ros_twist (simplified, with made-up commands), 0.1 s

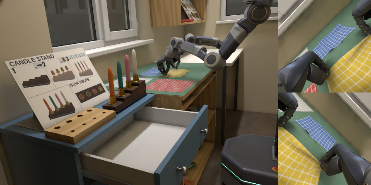R 631 -101 781, 1 0 -100, 99 15 1, 0, tips 15 36 123, 23 47 124, 5 45 122, -10 43 56, -22 42 51. L 634 106 783, 1 0 -100, -99 16 -1, 0, tips 18 -34 122, 22 -43 123, 5 -41 122, -10 -43 56, -22 -42 51. Base. Camera 26 1534 1121, 48 -83 -29, -88 -47 -8

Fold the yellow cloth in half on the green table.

right_twist: {linear: {x: 0.000, y: 0.000, z: 0.000}, angular: {x: 0.00, y: 0.00, z: 0.00}}
right_gripper: {position: 0.005}
right_thumb: {thumb_x: -0.022, thumb_y: -0.209, thumb_z: 0.060}
right_index: {index_x: 0.013, index_y: 0.174, index_z: 0.031}
right_middle: {middle_x: 0.000, middle_y: 0.130, middle_z: 0.030}
right_ring: {ring_x: 0.000, ring_y: 0.000, ring_z: 0.020}
right_little: {little_x: 0.005, little_y: -0.007, little_z: 0.028}
left_twist: {linear: {x: 0.000, y: 0.000, z: 0.000}, angular: {x: 0.00, y: 0.00, z: 0.00}}
left_gripper: {position: 0.009}
left_thumb: {thumb_x: -0.017, thumb_y: 0.163, thumb_z: 0.049}
left_index: {index_x: 0.027, index_y: -0.156, index_z: 0.023}
left_middle: {middle_x: 0.010, middle_y: -0.160, middle_z: 0.040}
left_ring: {ring_x: 0.000, ring_y: 0.010, ring_z: 0.040}
left_little: {little_x: 0.004, little_y: 0.013, little_z: 0.047}
cmd_vel: {linear: {x: 0.000, y: 0.000}, angular: {z: 0.00}}
